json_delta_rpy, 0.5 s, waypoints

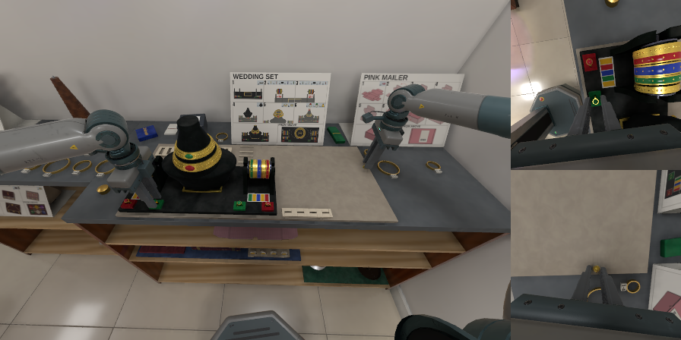R 615 -502 40, 0 0 -100, 95 -30 0, 21. L 513 271 56, 0 0 -100, 99 -13 0, 24. Base. Head -6 46. Camera 136 -10 549, 69 -7 -72, -11 -99 0

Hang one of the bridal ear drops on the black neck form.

{"right": {"position": {"x": 0.0, "y": 0.1, "z": -1.8}, "grip": 0.11}, "left": {"position": {"x": -0.6, "y": 5.9, "z": 29.1}, "rotation": {"roll": -0.3, "pitch": 0.0, "yaw": 0.0}}, "base": {"forward": -0.1, "left": 0.1, "turn_left": 0.0}}
